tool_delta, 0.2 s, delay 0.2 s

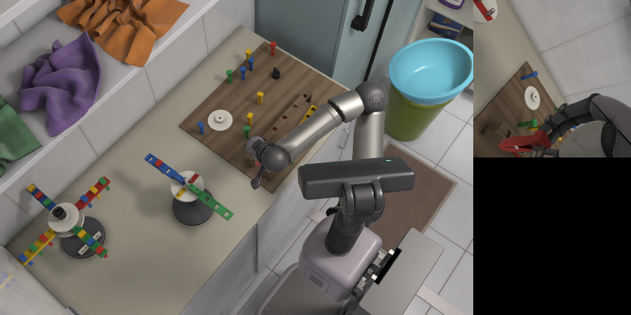R 16 1262 684, 17 96 21, -65 -5 76, 11, tips 13 29 104, 20 53 105, 6 53 105, -9 36 47. Base. Camera 2282, -3 88 47, 100 4 0

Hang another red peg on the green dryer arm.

R631454443495502483489t502513495i499494498m499493497r500500500 B500500500
